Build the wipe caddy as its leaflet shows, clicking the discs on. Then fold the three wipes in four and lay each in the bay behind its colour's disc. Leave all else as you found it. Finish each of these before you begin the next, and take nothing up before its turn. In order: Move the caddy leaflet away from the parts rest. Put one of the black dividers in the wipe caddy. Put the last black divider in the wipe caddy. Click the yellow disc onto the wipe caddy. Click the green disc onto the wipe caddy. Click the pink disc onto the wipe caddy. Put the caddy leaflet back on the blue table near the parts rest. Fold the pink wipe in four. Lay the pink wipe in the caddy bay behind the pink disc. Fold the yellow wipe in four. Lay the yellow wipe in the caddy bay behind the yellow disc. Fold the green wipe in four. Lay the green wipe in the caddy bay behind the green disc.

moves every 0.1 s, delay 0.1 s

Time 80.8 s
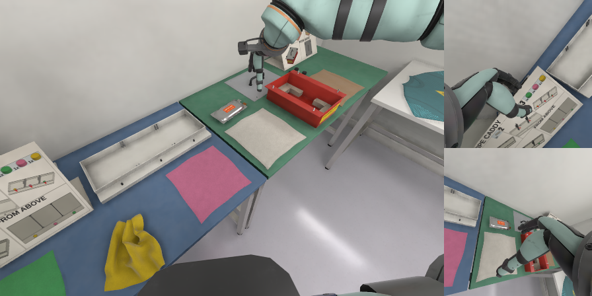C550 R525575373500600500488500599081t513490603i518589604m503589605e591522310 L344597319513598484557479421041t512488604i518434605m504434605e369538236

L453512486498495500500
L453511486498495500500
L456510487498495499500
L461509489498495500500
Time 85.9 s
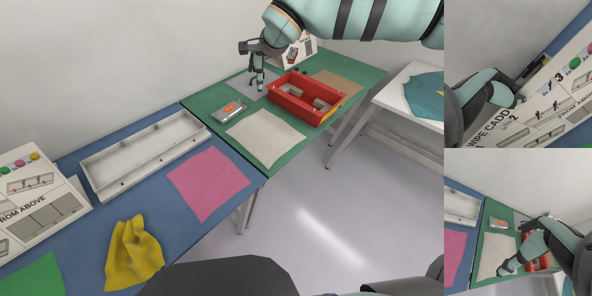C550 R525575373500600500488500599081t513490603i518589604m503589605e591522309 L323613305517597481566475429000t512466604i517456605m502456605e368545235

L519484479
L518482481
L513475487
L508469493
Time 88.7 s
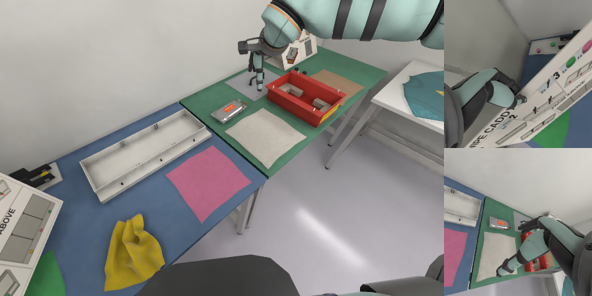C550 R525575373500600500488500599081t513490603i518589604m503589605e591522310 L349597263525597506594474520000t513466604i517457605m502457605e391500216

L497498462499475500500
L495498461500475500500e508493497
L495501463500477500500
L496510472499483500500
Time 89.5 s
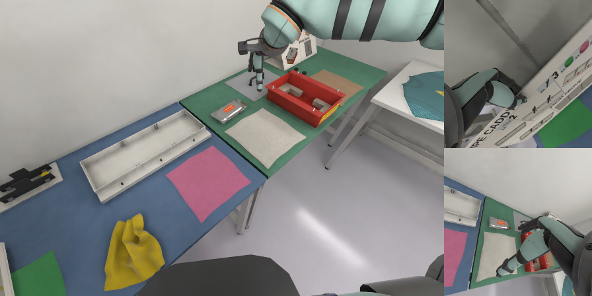C550 R525575373500600500488500599081t513490603i518589604m503589605e591522310 L345606241519597518571474565000t513466604i517457605m502457605e389501218

L488509486
L487506485
L487506486
L488506487
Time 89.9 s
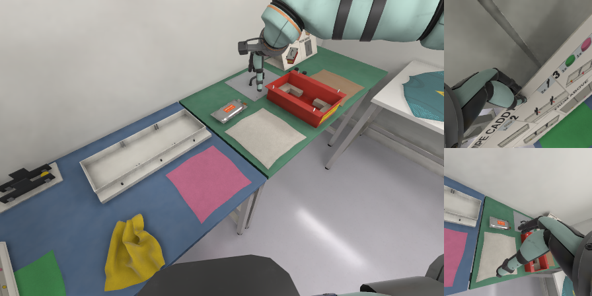C550 R525575373500600500488500599081t513490603i518589604m503589605e591522310 L339612236519596518571474565000t513466604i517457605m502457605e386505217

L489507488
L490507490
L492506492
L496503495
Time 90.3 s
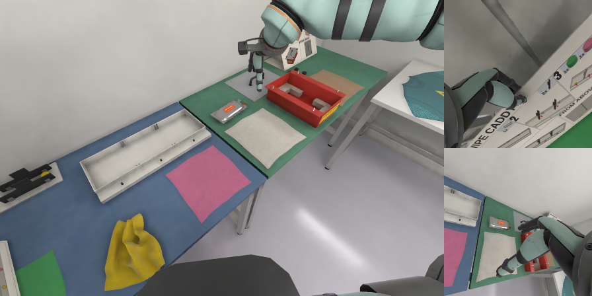C550 R525575373500600500488500599081t513490603i518589604m503589605e590522310 L333616231519597518571474565000t512466604i517457605m502456605e383508218

hold
hold
hold
L501497500
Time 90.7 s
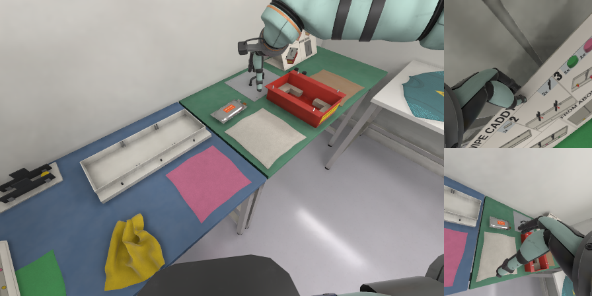C550 R525575373500600500488500599081t513490603i518589604m503589605e590522310 L333616230519597518571474565000t512466604i517457605m502456605e382509217

hold
hold
L502498499
L502497499
L501497499
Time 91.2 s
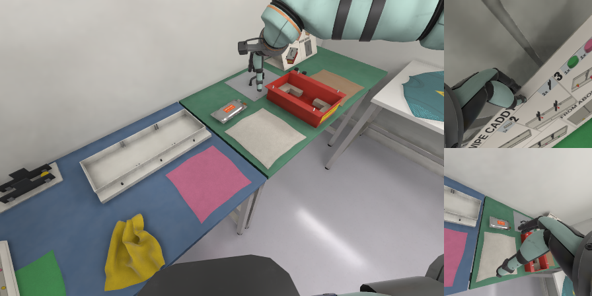C550 R525575373500600500488500599081t513490603i518589604m503589605e591522310 L333615230519597518571474565000t512466604i517457605m502456605e383508217

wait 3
L501499499t501486494i499510496m501505497
Lt500501500i500501500m500501500
L502498499i500499500m500499500
Lt500502500i501499500m500499500
Lt500501499i500498499m500498499
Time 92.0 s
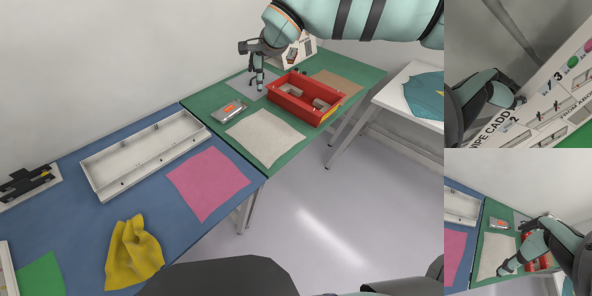C550 R525575373500600500488500599081t513490603i518589604m503589605e591522310 L333616230519597518571474565001t512468604i517455606m502455606e383508217

Lt500502500i500498500m500497500
Lt500508500i500490499m500491499
L501498499t500514501i500485499m501488500
Lt501514501i501481499m501488500
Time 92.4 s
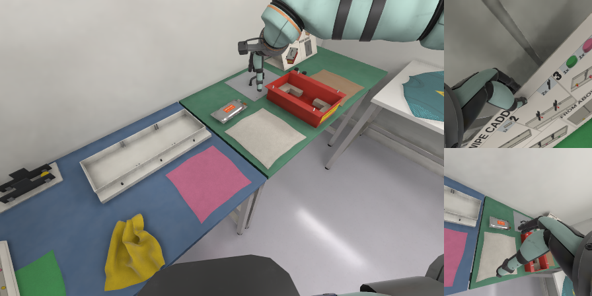C550 R525575373500600500488500599081t513490603i518589604m503589605e591522310 L333616230519597517571474565011t512472604i517449605m502449605e383508217

Li501486499m500489500
Li500496500m501493500
Li500502501m501497500
Li500504501m501500500
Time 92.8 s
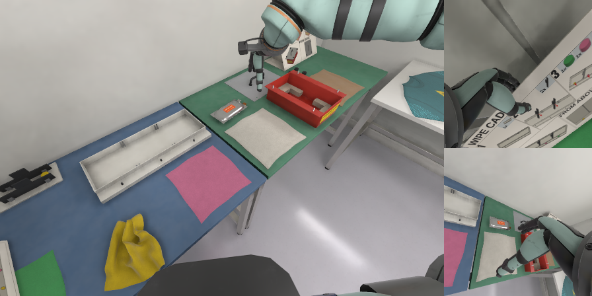C550 R525575373500600500488500599081t513490603i518589604m503589605e591522310 L333616230519597518571474565036t513484605i518434604m503436605e383508217

hold
hold
hold
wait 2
L502494499
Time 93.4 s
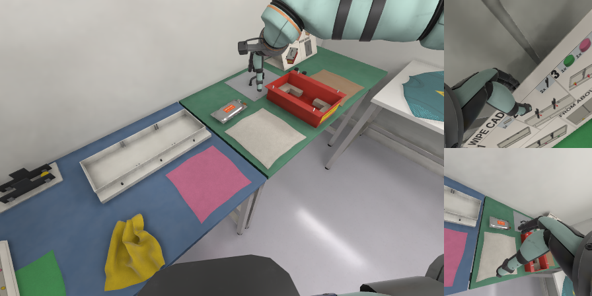C550 R525575373500600500488500599081t513490603i518589604m503589605e591522310 L333616230519597518571474565035t513484605i518437605m503437605e383508217

L503486500
L503477501
L503471503500501500500
L505471509499504501500
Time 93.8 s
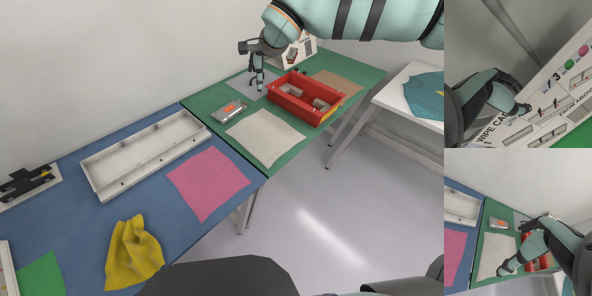C550 R525575373500600500488500599081t513490603i518589604m503589605e591522310 L334606231519597517573475564035t513484605i518437605m503437605e387503216

L508474518498508502500
L508480520498509503500
L506487516499507502500
L504493510499504501500
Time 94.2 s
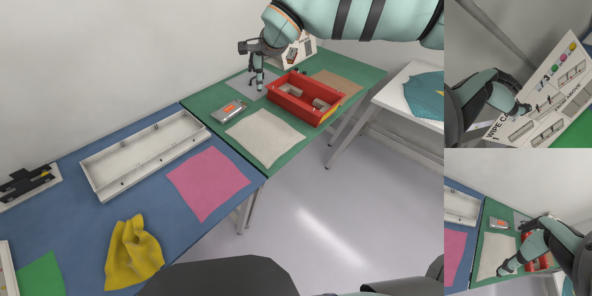C550 R525575373500600500488500599081t513490603i518589604m503589605e590522310 L336599238517598512580479556035t513484605i518437605m503437605e391499216

L502496503
hold
hold
hold
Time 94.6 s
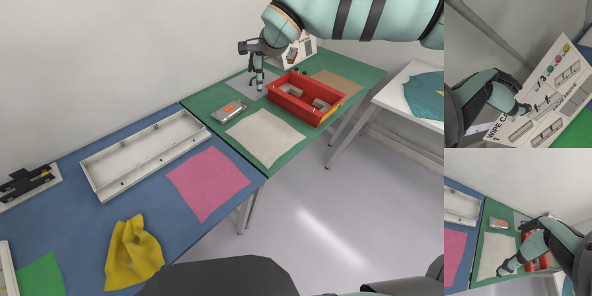C550 R525575373500600500488500599081t513490603i518589604m503589605e591522310 L336598239517598512581479556035t513484605i518437605m503437605e392498217

L502499501500501500500
L504503508499505498500
L508510519498512496500
L512518532496519495500
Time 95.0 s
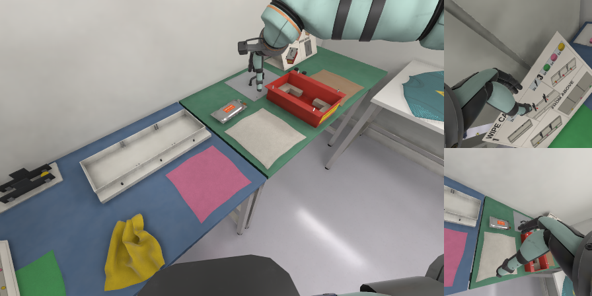C550 R525575373500600500488500599081t513490603i518589604m503589605e590522310 L338601244521597508585478548035t513484605i518437605m503437605e389500217

L517523546495527493500
L524526558496534492500
L530525567497538493500
L536521573500541495500
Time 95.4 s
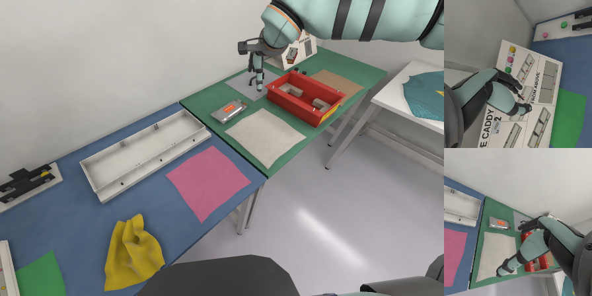C550 R525575373500600500488500599081t513490603i518589604m503589605e591522310 L350614272531594485595469497035t513484605i518437605m503437605e378515221

L539514577504542498500
L538503578508540501500e479560515
L532490575511536504500e484567512
L522479564514528507500e490570509
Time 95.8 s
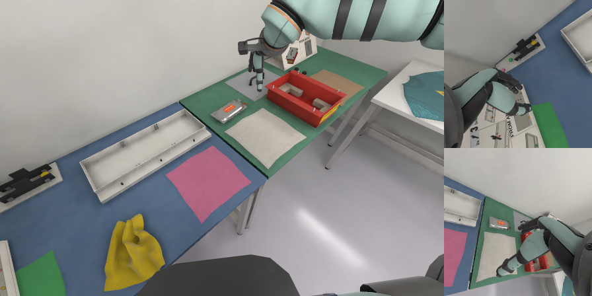C550 R525575373500600500488500599081t513490603i518589604m503589605e591522310 L363613306517597481578475443035t513484605i518437605m503437605e368542227

L508472551516520509500e498569506
L493470534516512509500e505569504
L479473515513503509500e511567502
L469480497510496508500e517563501
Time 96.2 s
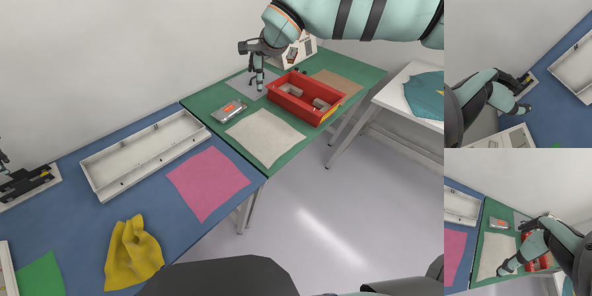C550 R525575373500600500488500599081t513490603i518589604m503589605e591522310 L359603319504600498570496429035t513484605i518437605m503437605e370571229

L464491483506492506500e520556500
L464500472502490504500e521547500
L469508467499489502500e521539500
L476511468497490500500e518530500
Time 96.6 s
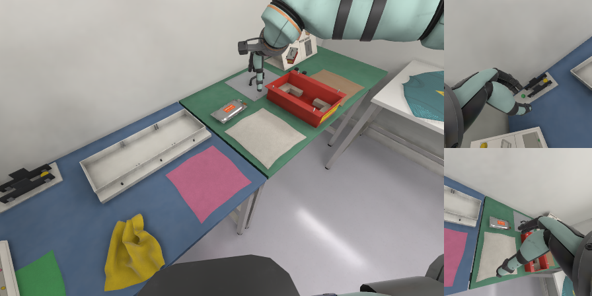C550 R525575373500600500488500599081t513490603i518589604m503589605e591522310 L342603307500600503581502441035t513484605i518437605m504437605e379593229

L484510474497492500500e514520500
L491507483498495500500e509512500
Le503504501
L501499498
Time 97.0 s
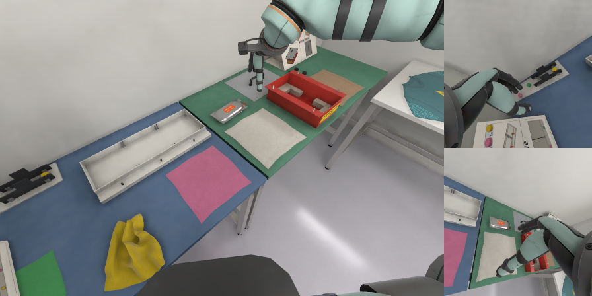C550 R525575373500600500488500599081t513490603i518589604m503589605e591522310 L338606301500600500584500446035t513484605i518437605m504437605e383598229

hold
L501498499
hold
R501502499 L501501499
R501508499e499509501 L501507499e498506499
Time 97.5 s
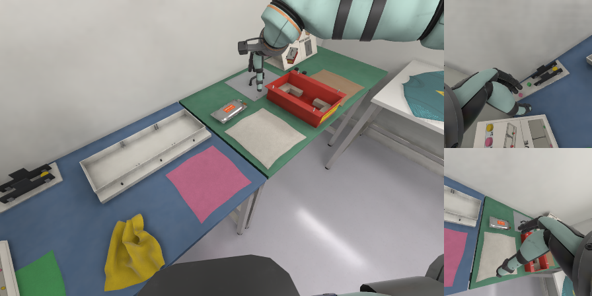C550 R525575373500600500488500599081t513490603i518589604m503589605e591522310 L338606301500600500584500446035t513484605i518437605m504437605e383599228

R501515499e500516501 L502514499e496513498
R502521499e500522502 L502521499e496518497
R502524500e500523503 L501524500500500500500e497518496
R501522500e500521503 L501521500e497517497
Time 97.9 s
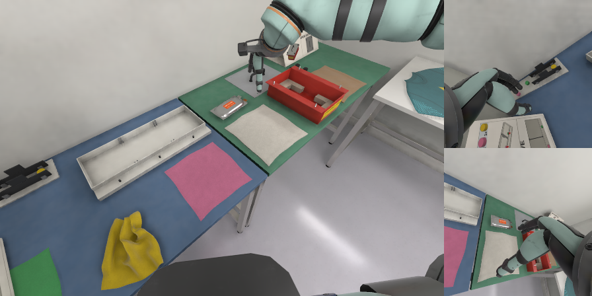C551 R525577372500600500488500599081t513490603i518589604m503589605e591522309 L338608300500600500584500446035t513484605i518437605m504437605e382597225

R501518499e500520502 L501517499e496516498
R501518498e501520503 L501518498e496516498
R501519498e501521503 L501518498e497516498
R501518499e500520503 L501517499500500500500e497515499
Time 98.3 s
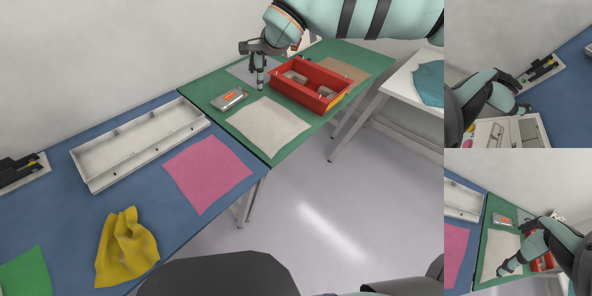C552 R525577369500600500488500599081t513490603i518589604m503589605e592521308 L339607297500600500584500446035t513484605i518437605m504437605e381595221

R501517499499500500500e500519503 L501516500e496514499
R502518499e501520503 L501517499e496514497
R502517499e502520503 L501517499e496513496
R501515499e502519503 L502516499e495511496
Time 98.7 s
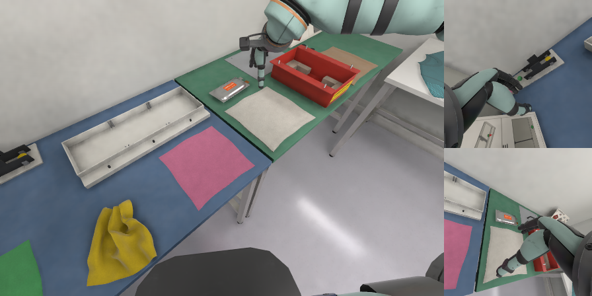C553 R526576366500600499489501599081t513490603i518589604m503589605e593521306 L339607294500600500584500446035t513484605i518437605m504437605e379592216

R501512498e502517503 L502512498e493508495
R501506498501500500500e502513502 L501506498e492502495
L501500499e495496497
R502498498 L501497499e498496499
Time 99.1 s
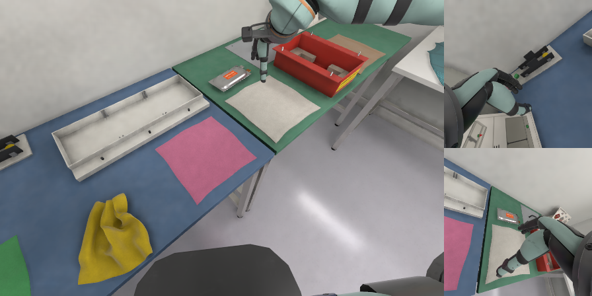C554 R526572363500600500489500599081t513490603i518589604m503589605e594518303 L339603291500600500584500446035t513484605i518437605m504437605e377585211

hold
hold
hold
B499501497
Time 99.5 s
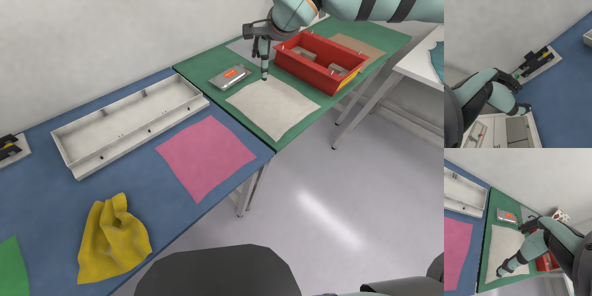C554 R526572363500600500489500599081t513490603i518589604m503589605e594518304 L339603291500600500584500446035t513484605i518437605m504437605e377585211

B496504488
B492508474
B489512459
B485515447
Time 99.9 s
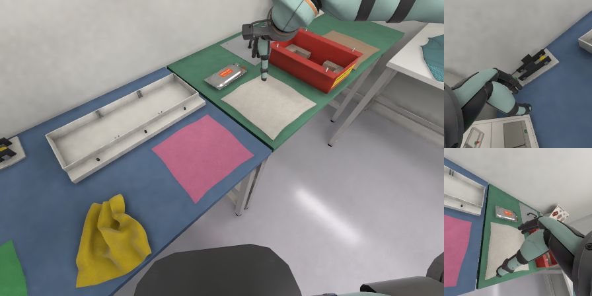C555 R526572362500600500489500599081t513490603i518589604m503589605e595518300 L339603291500600500584500446035t513484605i518437605m504437605e376585211

R499498498 B482518439
B481521433
B480522430
B480521431
